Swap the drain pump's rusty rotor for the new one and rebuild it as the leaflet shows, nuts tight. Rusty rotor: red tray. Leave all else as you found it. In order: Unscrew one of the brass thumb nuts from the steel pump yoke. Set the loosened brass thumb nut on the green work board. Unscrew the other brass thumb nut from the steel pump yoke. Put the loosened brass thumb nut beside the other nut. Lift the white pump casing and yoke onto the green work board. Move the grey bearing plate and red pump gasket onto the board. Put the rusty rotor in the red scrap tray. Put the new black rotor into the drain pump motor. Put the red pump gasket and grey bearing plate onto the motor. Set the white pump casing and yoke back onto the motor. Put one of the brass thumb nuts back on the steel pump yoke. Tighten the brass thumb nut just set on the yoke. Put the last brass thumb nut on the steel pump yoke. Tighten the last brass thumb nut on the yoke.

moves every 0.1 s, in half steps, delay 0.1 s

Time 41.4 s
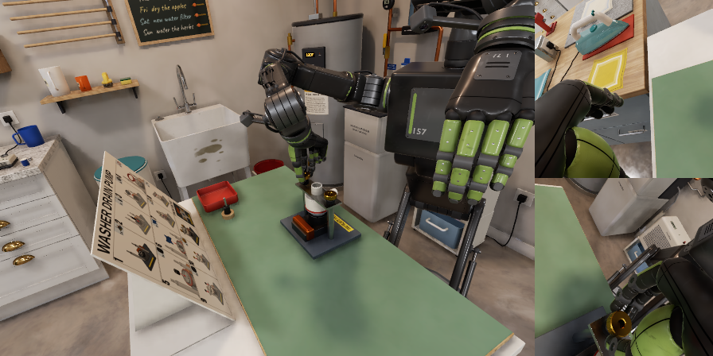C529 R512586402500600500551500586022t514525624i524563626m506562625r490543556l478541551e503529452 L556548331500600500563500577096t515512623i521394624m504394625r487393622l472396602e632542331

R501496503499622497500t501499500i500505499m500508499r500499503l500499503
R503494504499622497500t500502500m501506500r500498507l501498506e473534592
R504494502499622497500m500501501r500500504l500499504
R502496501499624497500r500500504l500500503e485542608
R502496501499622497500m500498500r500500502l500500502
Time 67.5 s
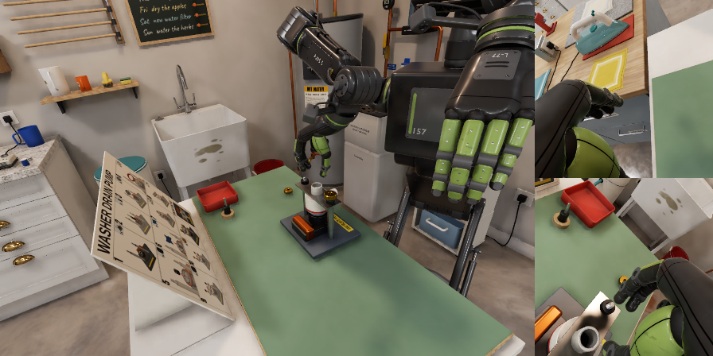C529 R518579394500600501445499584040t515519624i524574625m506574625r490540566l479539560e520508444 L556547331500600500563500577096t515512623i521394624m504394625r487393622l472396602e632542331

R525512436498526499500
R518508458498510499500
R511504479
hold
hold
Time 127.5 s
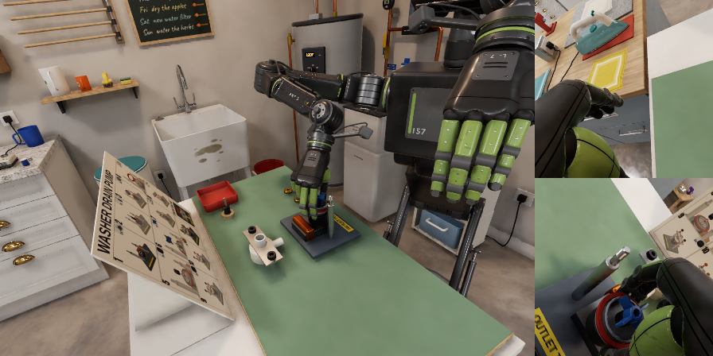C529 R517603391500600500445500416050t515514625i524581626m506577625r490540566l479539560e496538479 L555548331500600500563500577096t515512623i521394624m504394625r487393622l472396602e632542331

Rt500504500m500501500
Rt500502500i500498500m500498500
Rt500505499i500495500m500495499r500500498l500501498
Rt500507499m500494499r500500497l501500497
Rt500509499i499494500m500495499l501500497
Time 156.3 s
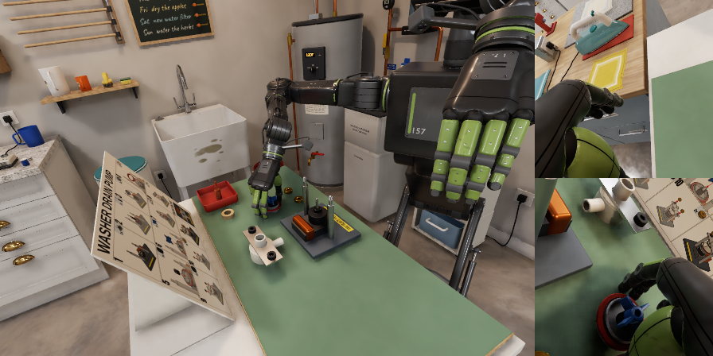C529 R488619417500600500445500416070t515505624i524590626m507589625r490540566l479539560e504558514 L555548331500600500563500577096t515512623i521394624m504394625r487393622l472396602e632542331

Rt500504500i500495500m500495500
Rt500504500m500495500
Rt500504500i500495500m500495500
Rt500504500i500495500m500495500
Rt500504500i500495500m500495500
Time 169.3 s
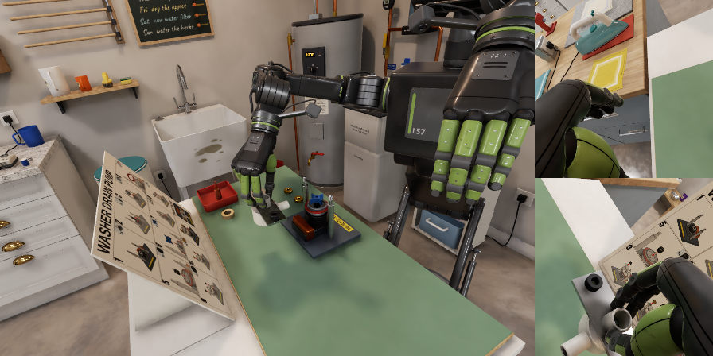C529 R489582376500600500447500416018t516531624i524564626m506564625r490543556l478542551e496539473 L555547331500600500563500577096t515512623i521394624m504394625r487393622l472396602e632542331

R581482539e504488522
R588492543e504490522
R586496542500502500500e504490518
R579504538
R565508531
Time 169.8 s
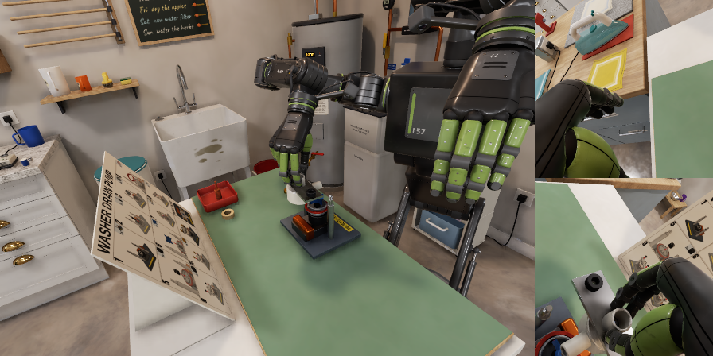C529 R510578386499600500446499416018t516531624i524564626m506563625r490543556l478542551e497536480 L555548331500600500563500577096t515512623i521394624m504394625r487393622l472396602e632542331

R543512521
R526514511
R513510505t500518494i498489497
R506502501501500498500
hold
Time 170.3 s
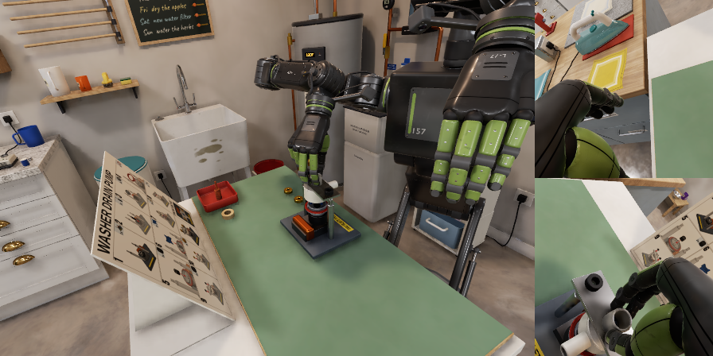C529 R518582390500600500445500416018t515531624i524564626m506563625r490543556l478542551e497536481 L555548331500600500563500577096t515512623i521394624m504394625r487393622l472396602e632542331

hold
R502496501500496500500
R502496501500492500500
R500496500500492500500
R500496500500494500500
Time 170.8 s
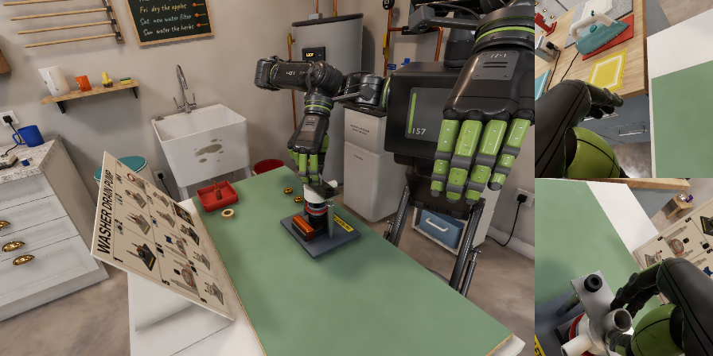C529 R518582390500600500448500414017t515531624i524564626m505564625r490543556l478542551e497537481 L555548331500600500563500577096t515512623i521394624m504394625r487393622l472396602e632542331

R502496501499496502500
hold
hold
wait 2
R502498501500502500500
R502502501
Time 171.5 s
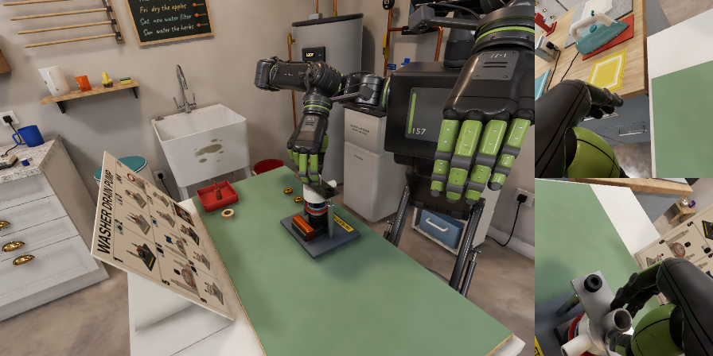C529 R517582390500600500451500413017t515531624i524564626m505564625r490543556l478542551e497537482 L555548331500600500563500577096t515512623i521394624m504394625r487393622l472396602e632542331

R504506502
R504506502
R502506501
R502508501
R504508500
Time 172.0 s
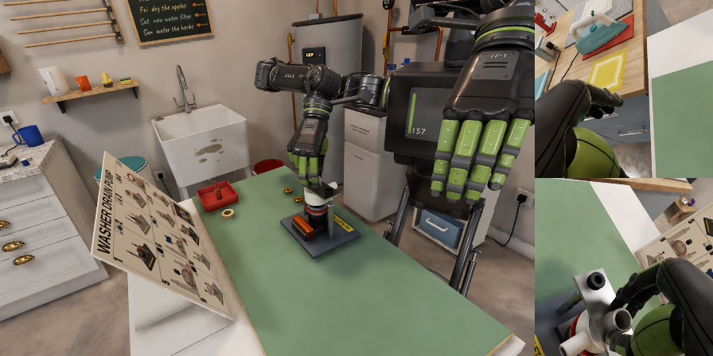C529 R517584390500600500450500414017t515531624i524564626m505564625r490543556l478542551e496538482 L555548331500600500563500577096t515512623i521394624m504394625r487393622l472396602e632542331

R504508500
R502494501
hold
hold
hold
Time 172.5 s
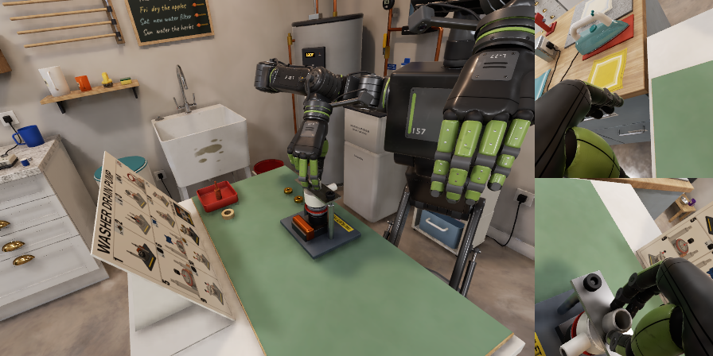C529 R517585390500600500450500413017t514531624i524564626m505564625r490543556l478542551e496539482 L555548331500600500563500577096t515512623i521394624m504394625r487393622l472396602e632542331

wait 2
R503496499
hold
R504498500
R504500502
R502504501
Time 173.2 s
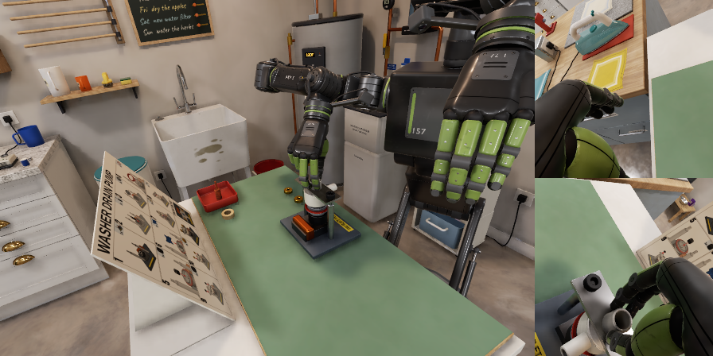C529 R517585390500600500450500414017t514531624i524564626m505564625r490543556l478542551e496538482 L555548331500600500563500577096t515512623i521394624m504394625r487393622l472396602e632542331

R502506501
R504506502
R502506501i497489496m501491496
R503506499
R502506501
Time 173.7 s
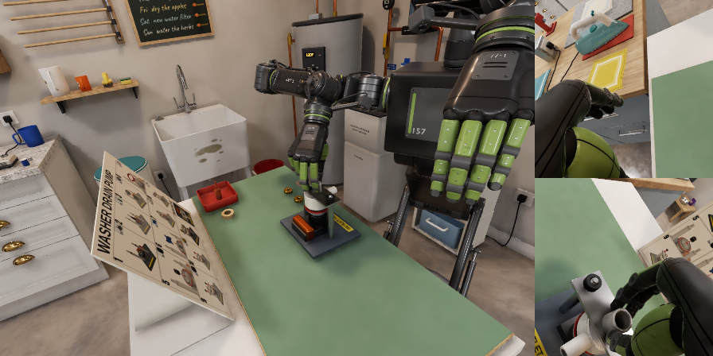C529 R517587390500600500450500414018t514531624i524563626m506564625r490543556l478542551e496539482 L555548331500600500563500577096t515512623i521394624m504394625r487393622l472396602e632542331

R504506502
R504506502
R502506501
R502496501
hold
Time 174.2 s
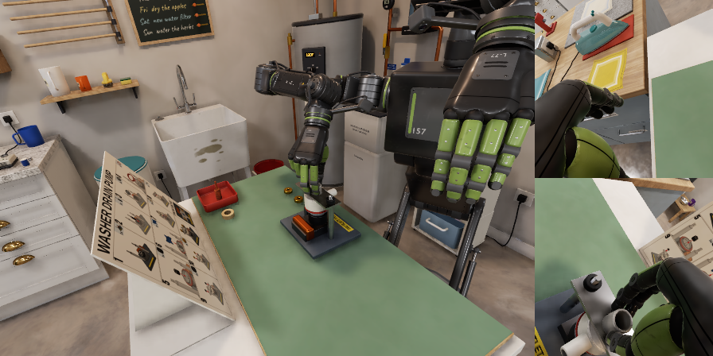C529 R517589390500600499450499413018t514530624i523563625m507563625r490543556l478542551e496540482 L555547331500600500563500577096t515512623i521394624m504394625r487393622l472396602e632542331

hold
hold
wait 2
R502498501500498500500t501513496i499493498m499495498
R502498501500496500500t500503500i500498500m500499500
R504498502500498500500t500498500i500502500m500501500
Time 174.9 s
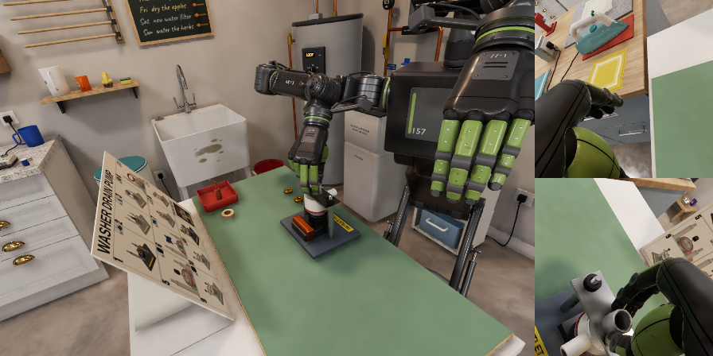C529 R517588390500600500451500413018t514530624i523564625m506563625r490543556l478542551e496540482 L555548331500600500563500577096t515512623i521394624m504394625r487393622l472396602e632542331

R504496502500502500500t500497500i500504500m501504500
R504480502t500494500i500506500m500507500r500500501l500500501
R501460507500494500500t500490500i500510500m500511500r500498504l500498504
R499454520500478500500t500493500i500507500m500507500r500499503l500499503
R494460533499460502500i500503500m500503500r500498506l501498505
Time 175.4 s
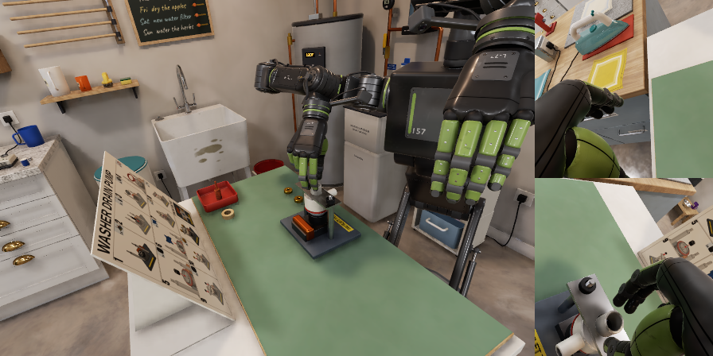C529 R517583391500600500454500411037t514521625i524573626m507573625r490542558l478540553e496539483 L555548331500600500563500577096t515512623i521394624m504394625r487393622l472396602e632542331

R491474543499438502500r500500504l500500503
R489490546499422502500t501500500r500500504l500500503
R486498547499416502500r500500502l500500502
R488498548499416502500r500500502
R489498551501418503500l501500501
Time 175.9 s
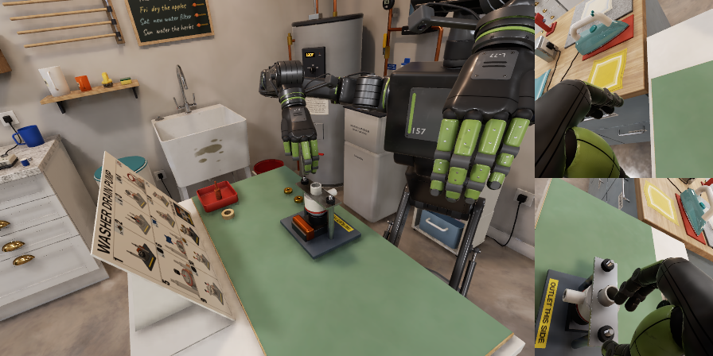C529 R514579403500600500516500401040t515519624i524574626m507574625r490541564l478540558e498547499 L555547331500600500563500577096t515512623i521394624m504394625r487393622l472396602e632542331

R486502565501424503500r500499501l501500501
R484510573502434501500r500499501
R487532563502452501500
R490558544502468501500
R494586528502480501500
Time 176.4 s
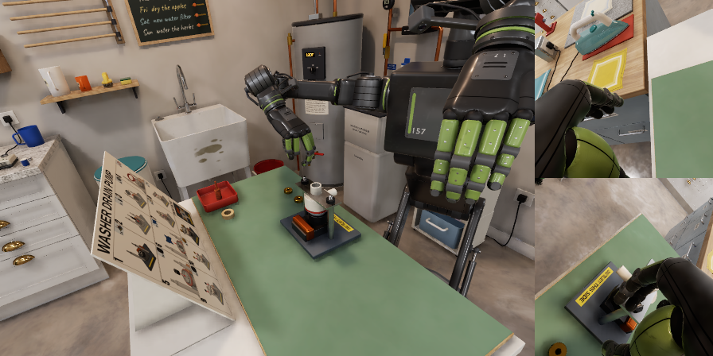C529 R510584419500600500568500426040t515520624i524574626m507574625r490540566l479540559e500553506 L555547331500600500563500577096t515512623i521394624m504394625r487393622l472396602e632542331

R497600519502486501500
R499600515502488501500
R500590513499490502500
R499570511499492502500
R501546507
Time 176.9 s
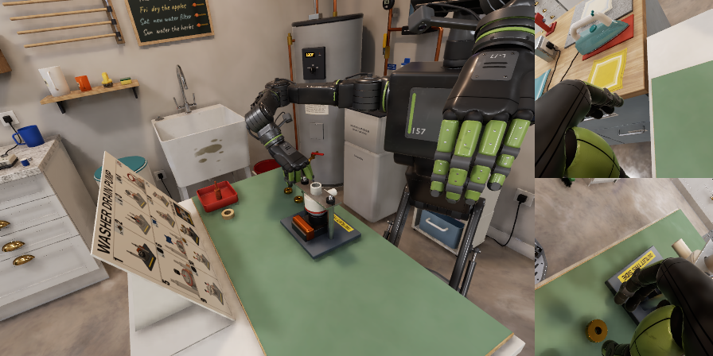C529 R509611424500600500577500436040t515520624i524574626m507574625r490540566l479540559e502559510 L555548331500600500563500577096t515512623i521394624m504394625r487393622l472396602e632542331

R503520504500498500500
hold
hold
R502508501t500502500i500499500
R502518501t500507499i500496499m499497499r500500499
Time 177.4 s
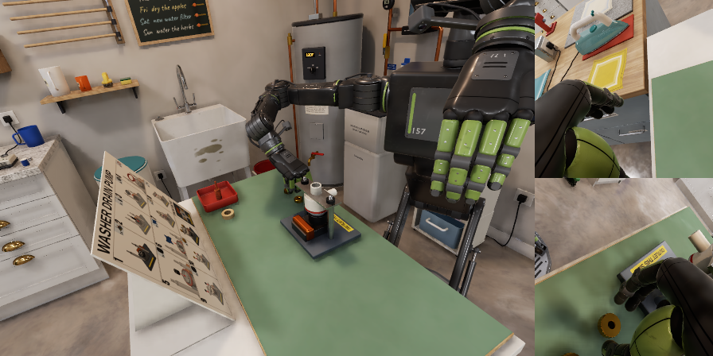C529 R509614425500600500577500437039t515520624i524574626m507574625r490540566l479540559e502559510 L555548331500600500563500577096t515512623i521394624m504394625r487393622l472396602e632542331

R502520501t500501500i500499500m499500500r500500501
R502516501m500499500
R504510502i500501500r500500501
Rt500499500
hold
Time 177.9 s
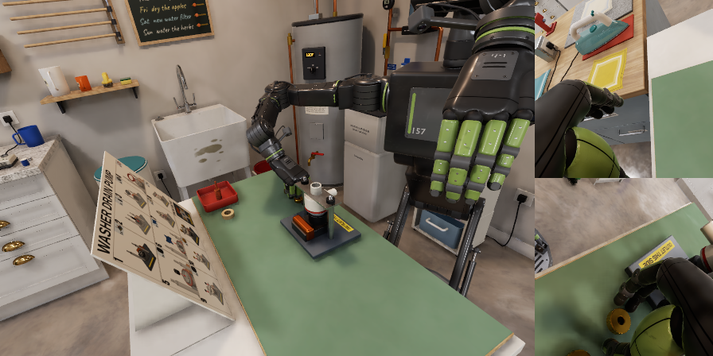C529 R509619425500600500577500437036t515521624i524573625m506573625r490540566l479540559e502560510 L555548331500600500563500577096t515512623i521394624m504394625r487393622l472396602e632542331

R503496499
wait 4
Rt500512500i500489500m500489500
hold
Rt500505500i500495500m500496500
Rt500504498i500499499m500500499r500500499
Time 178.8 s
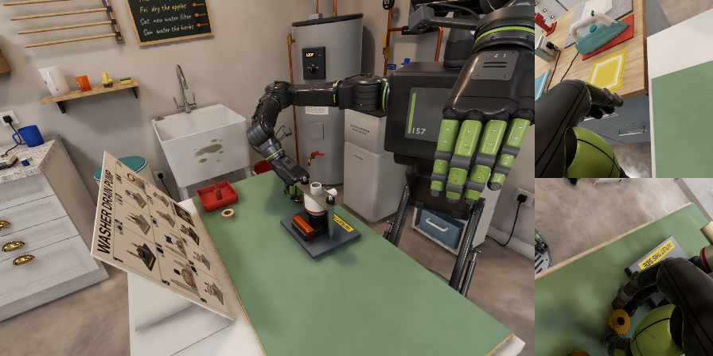C529 R509618425500600500577500437021t515529625i524565626m507565625r490540566l479540559e502560510 L555548331500600500563500577096t515512623i521394624m504394625r487393622l472396602e632542331

Rt501510497i499497498m500497498r500500497l500500498
Rt501513496i499494498m499494498
Rr500500497l501500497
Ri499493499m500494498r500500497
Rm500494498r500500497l501500498
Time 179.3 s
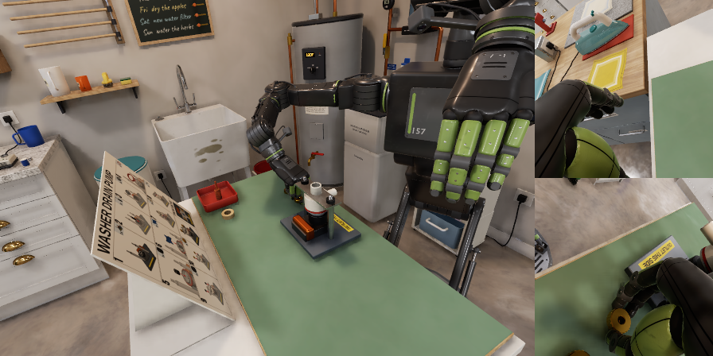C529 R508618425500600500577500437019t515531624i524565625m506565625r490540563l479540557e502560510 L555548331500600500563500577096t515512623i521394624m504394625r487393622l472396602e632542331

Ri499493498r500500497l500500498
Rr500500497l500500498
hold
Rt501512497r500501497l500501498
R503486499500496500500
